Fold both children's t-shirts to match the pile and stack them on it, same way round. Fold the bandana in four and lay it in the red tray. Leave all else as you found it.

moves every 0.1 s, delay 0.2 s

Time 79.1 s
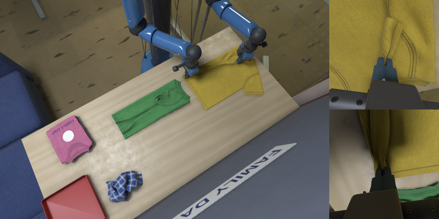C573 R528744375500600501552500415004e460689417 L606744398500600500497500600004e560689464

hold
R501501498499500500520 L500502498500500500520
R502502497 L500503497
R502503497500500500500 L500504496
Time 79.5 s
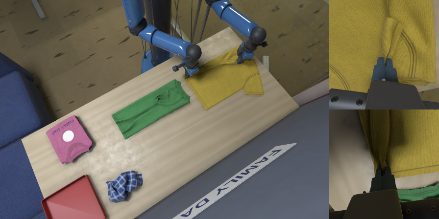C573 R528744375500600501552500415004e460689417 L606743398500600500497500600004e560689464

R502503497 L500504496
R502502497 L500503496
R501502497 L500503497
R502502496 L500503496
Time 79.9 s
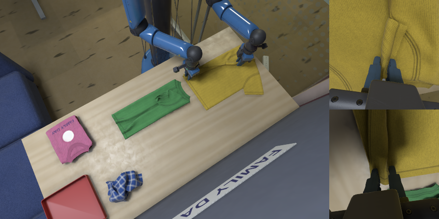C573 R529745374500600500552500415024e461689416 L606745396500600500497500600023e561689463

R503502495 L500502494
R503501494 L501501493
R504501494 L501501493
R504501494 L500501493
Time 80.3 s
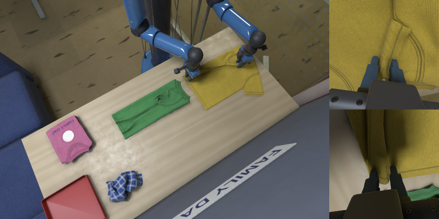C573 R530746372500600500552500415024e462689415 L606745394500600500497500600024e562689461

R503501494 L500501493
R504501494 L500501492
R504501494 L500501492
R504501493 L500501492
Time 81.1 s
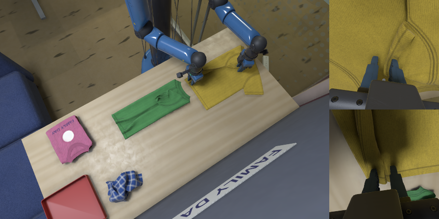C573 R533746366500600500552500415024e467689412 L606746387500600500497500600024e564688456

R504500492 L500500492
R505496492 L502496493
R505492493 L504492493
R505490492 L505489492
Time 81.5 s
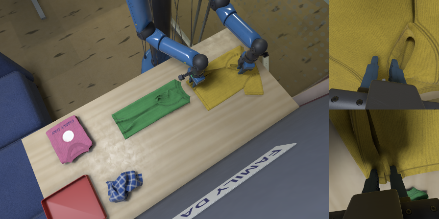C573 R535745362500600500552500415024e470689410 L606745383500600500497500600024e566687453

R506488490 L507488491500501500500
R507487489 L508488490
R508488487500500500513 L508488489500501500516
R509490486 L509489488
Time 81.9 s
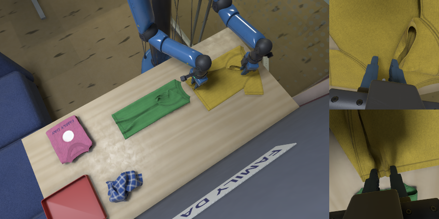C573 R538740359500600500552500415024e473688407 L609740380500600500498500600024e568686449

R510492485499500500500 L511492486
R510496484 L512497485500501500500
R510500483 L513499484
R511501482 L513500483500501500500
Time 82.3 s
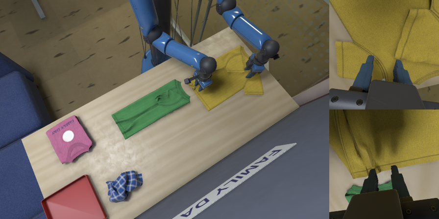C573 R541736353500600500552500415028e479687403 L612736375500600500499500600040e572684443

R511501483 L514501482
R511502483 L514503482500501500500
R511503483 L514503483
R511504483 L514504484499501500500
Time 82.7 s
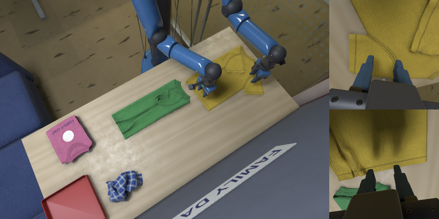C573 R547736344500600500552500415037e485685397 L619736366500600500500500600040e577680435

R510504484 L514504484
R509505485 L514505485
R508506486 L513505486500501500500
R507506488500500500500 L511506488
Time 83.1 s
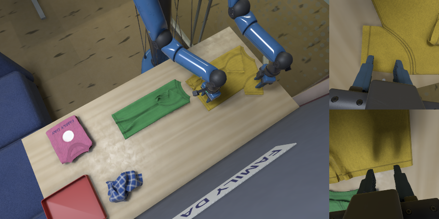C573 R551738337500600500552499415037e491682391 L625738359500600500502500600040e582674427

R506505491 L508505490
R503503495 L504503494
hold
R500500500 L500500500
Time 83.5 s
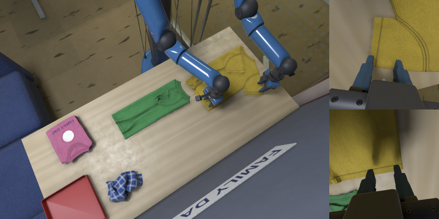C573 R554740332500600500552500415037e495679386 L630740354499600500502500600040e587668421

hold
hold
hold
hold
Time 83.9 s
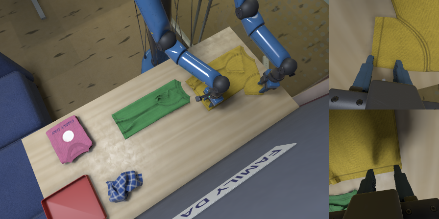C573 R554740332500600500552500415037e495678386 L630740354500600500502500600040e588667420

hold
L499501500
hold
hold
hold
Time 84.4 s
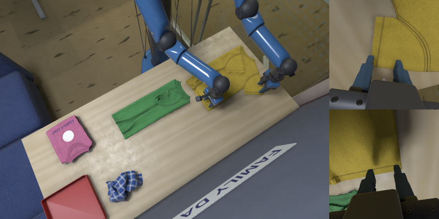C573 R554740332500600500552500415037e495678386 L630740354500600500502500600040e588667420

R500504500 L500503500
R501507499 L500506500
R503509498 L500509501
R503510498 L500511501
R502511498 L501511501500500499500
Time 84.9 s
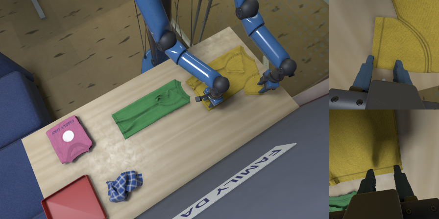C573 R554741332500600500552500415037e495678386 L630741353500600500502500600040e588667420

R503511498 L501510501
R503509498 L500509501
R502507499 L500507500
L500505500
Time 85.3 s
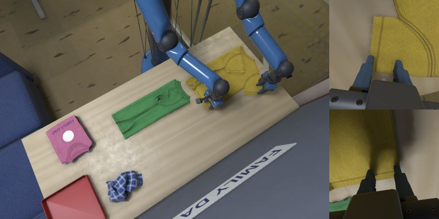C573 R556746331500600500552500415037e497677384 L630746354500600500502500600040e588666419

R500502500
hold
hold
hold
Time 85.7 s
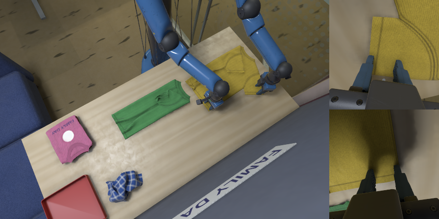C573 R556747330500600500552500415037e498676384 L630747354500600500503500600040e589665418

R500502500 L500502500
R500503500
R500503500 L500502500
L500503500
R500504500 L500503500
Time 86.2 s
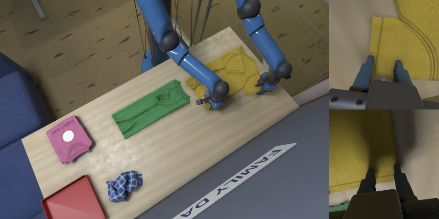C573 R556748330500600500552500415037e498676383 L630748354501600500503500600040e589665418

hold
L500504500
hold
hold
R500504500500500500495 L500504500500500500494
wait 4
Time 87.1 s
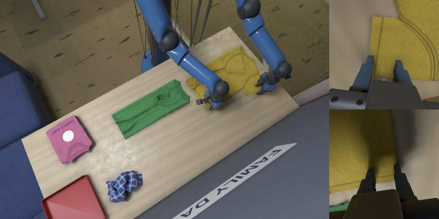C573 R556748330500600499552500415037e498676383 L630748354501600499503501600040e589665418

hold
R500505500500500500497 L500504501501500500497
hold
R500504500500500500495 L500505500501500501495
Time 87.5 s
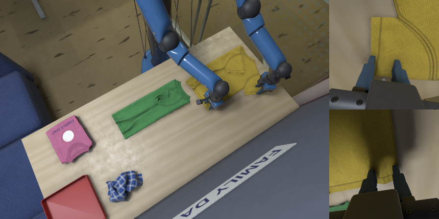C573 R556748330500600500552500415032e498676383 L630748354501600499503501600034e589665418

hold
R500504499500500500497 L500505501500500500496
hold
R501504499500500500496 L499505501501500500496
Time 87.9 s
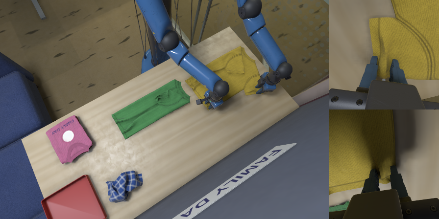C573 R556748330500600500552500415025e498676383 L630748353500600500503500600027e589664417

hold
R500504499500500500496 L499505501500500500496
hold
R500504500500500500496 L500505501501500501495
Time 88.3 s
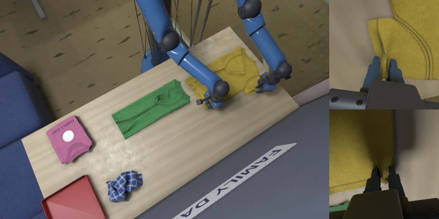C573 R556748330500600500552500415019e498676383 L630748353501600500503500600019e589664417

hold
R501504499500500500494 L500506501501500500494
R501504499501500500494 L500506501500500500494
hold
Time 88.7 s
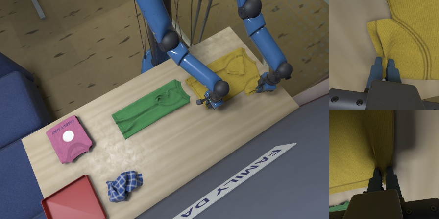C573 R556748330500600500552500415012e498676383 L630748353500600500503500600011e589664417

R500504499500500500500
hold
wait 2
L499505501
hold
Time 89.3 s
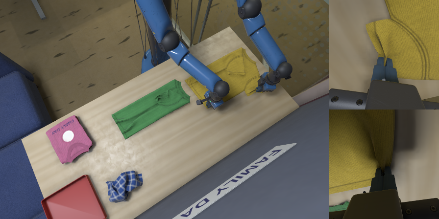C573 R556748330500600500552500415004e498676383 L630748353500600499503501600004e589664417

L500506501
hold
hold
hold
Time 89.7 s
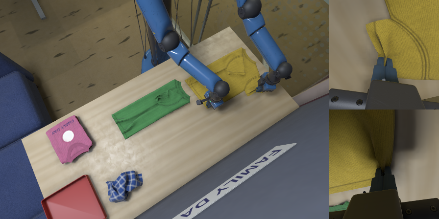C573 R556748330500600500552500415004e498676383 L630748353500600499503501600004e589664417

L499505501
hold
hold
L500506501
hold
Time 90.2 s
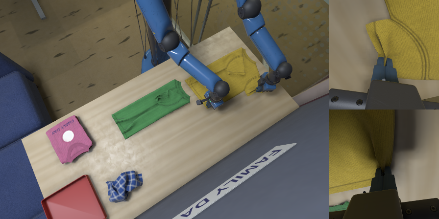C573 R556748330500600500552500415004e498676383 L630748353501600499503501600004e589664418

hold
hold
L499505501
hold
hold
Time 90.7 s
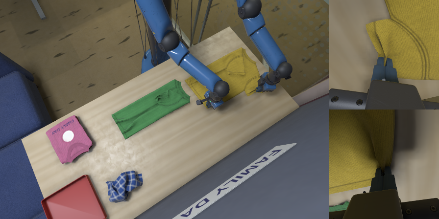C573 R556748330500600500552500415004e498676383 L630748353500600499503501600004e589664417

hold
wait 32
R500503500 L500502501500499500500
R500502500 L499497502499497499500
R500500500 L499493502498496499500
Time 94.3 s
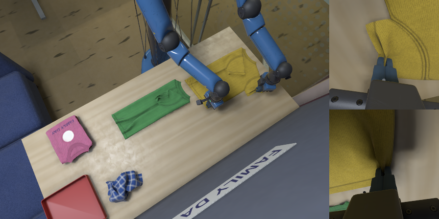C573 R556748330500600500552500415004e498676383 L630748353501600499502501600004e589664418

R500498501 L499490502498496499500
R499497501 L498487504498495499500
R499496501 L497487505497495499500
R499496502 L497487506497495499500
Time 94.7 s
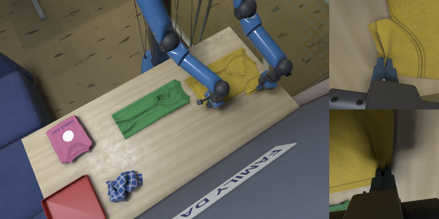C573 R556747330500600500552500415004e498676383 L630744354502600497496503600004e587669422

R499496502 L497487507497494499500
R498497502 L496488507496493498500
R498497503 L495488508496493498500
R498497503 L494488510497492499500
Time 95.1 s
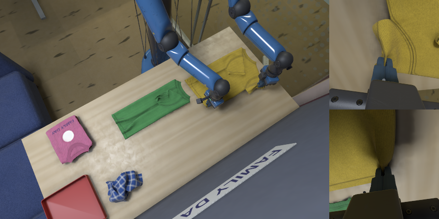C573 R556745331500600500552500415004e497677384 L628737357505600492488509599004e583674428

R498497503 L493489512498491500500
R497497504 L491489514498490501500
R497497505 L490489517498490501500
R497497505 L488489520498489501500
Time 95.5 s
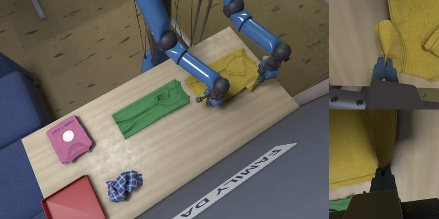C573 R555743332500600500552500415004e496678385 L626732362507599488475513596004e578679435

R496497506 L487490521498489501500
R496498506 L487493521498489501500
R496500505 L488497520499489501500
R497501505 L489501519500489502500
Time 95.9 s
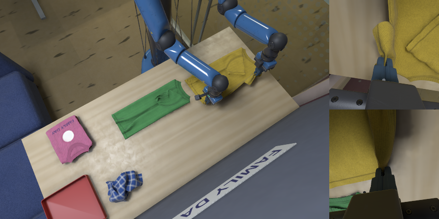C573 R553741335500600500552500415004e494679387 L620727370508599486459516590004e573684443

R498501505 L489504518501489502500
R497502504 L489507518501489503500
R497502504 L490508517501489503500
R497502504 L491510516501489503500
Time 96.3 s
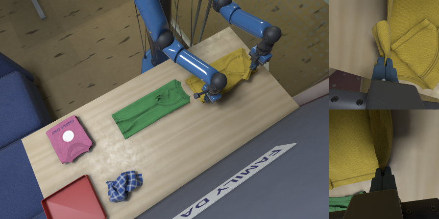C573 R552741337500600500552500415004e492681389 L615727379508599487444515581004e568686451

R498502504 L491511516502489502500
R498503504 L492511514502489502500
R498503504 L492511512501490503500
R498503503 L493511511501491503500
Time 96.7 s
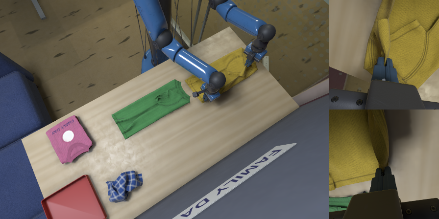C573 R551742338500600500552500415004e491681391 L611731386506599491430511571004e565688457

R498502502 L494511510502492502500
R498502502 L495511509503493502500
R498503502 L495511508503493502500
R499503502 L495511507503494502500
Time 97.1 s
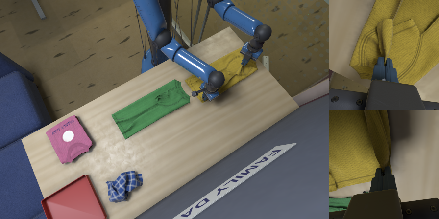C573 R550743340500600500552500415004e490682392 L608736391504600494421507561004e562689460

R499502502 L496511506503494502500
R499502502 L497510505502495501500
R499503501 L497510504501495501500
R499503501 L497509504502496502500
